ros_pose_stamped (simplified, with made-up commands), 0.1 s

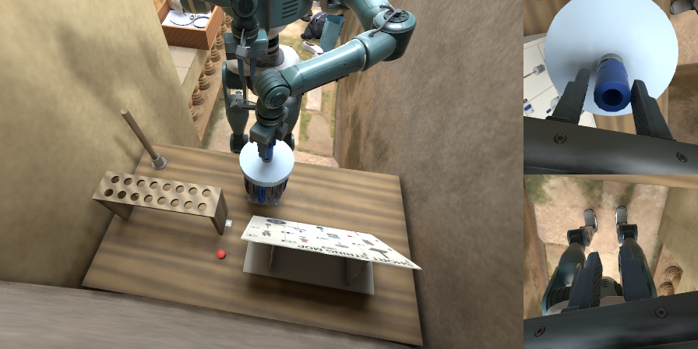R 277 -62 355, -1 0 -100, 14 -99 0, 20. L 490 -5 283, 0 0 -100, -84 55 0, 43. Base. Camera 885 -40 841, -48 3 -87, 2 100 2
right_pose: {position: {x: 0.2770, y: -0.0616, z: 0.3549}, orientation: {x: -0.998, y: -0.068, z: 0.007, w: 0.000}}
right_gripper: {position: 0.0203}
left_pose: {position: {x: 0.4898, y: -0.0052, z: 0.2835}, orientation: {x: 0.476, y: -0.880, z: 0.001, w: 0.001}}
left_gripper: {position: 0.0434}
base: {forward: 0.0000, left: 0.0000, turn_left: 0.000}

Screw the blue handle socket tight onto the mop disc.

left_pose: {position: {x: 0.4900, y: -0.0049, z: 0.2834}, orientation: {x: 0.677, y: -0.736, z: -0.003, w: 0.003}}
base: {forward: 0.0003, left: 0.0002, turn_left: 0.000}
